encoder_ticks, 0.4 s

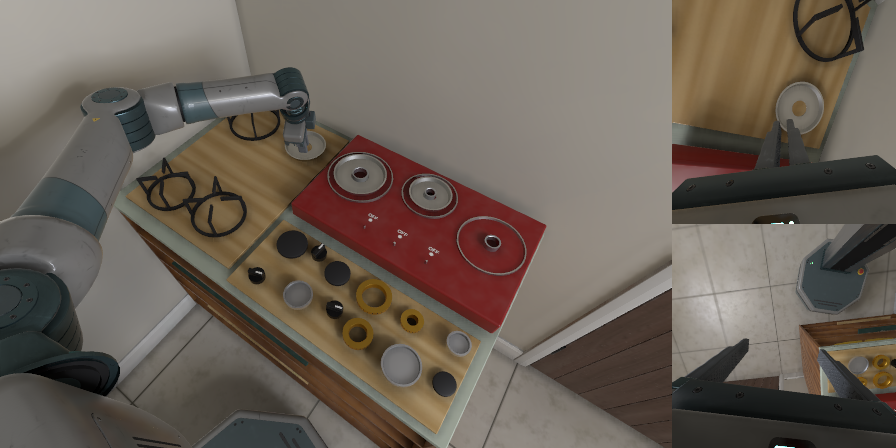R joints 90 75 -67 141 -71 105 -112, 360 -355 297, -1 0 -100, 0 100 0, 128. L joints 69 62 -76 81 64 -76 -25, 676 588 85, 23 22 -95, 69 66 32, 12. Torso joints 713. Base. Camera 256 -64 827, 36 43 -83, 77 -64 0
3077,2900,1287,3652,1239,3238,779,128,2831,2752,1187,2965,2778,1188,1761,12,713,0,0,2048

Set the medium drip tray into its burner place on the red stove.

3077,2900,1287,3652,1239,3238,779,128,2806,2752,1185,2947,2766,1219,1772,12,713,0,0,2048
